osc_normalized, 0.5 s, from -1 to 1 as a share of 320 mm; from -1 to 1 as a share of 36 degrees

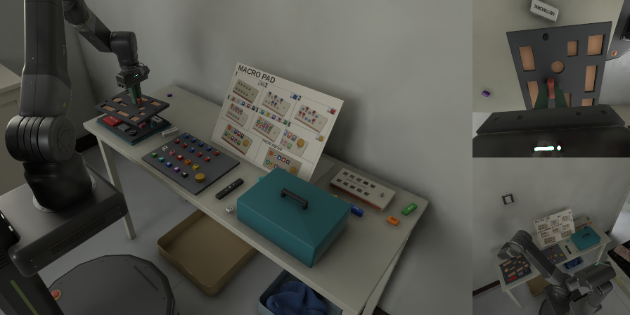R 484 267 107, 0 0 -100, -99 -17 0, 11. Base. Camera -122 -829 759, 57 54 -62, 68 -73 -1

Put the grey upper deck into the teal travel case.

[-0.022, 0.018, -0.022, -0.006, 0.001, -0.204, 1.00, 0.000, 0.000, 0.000]
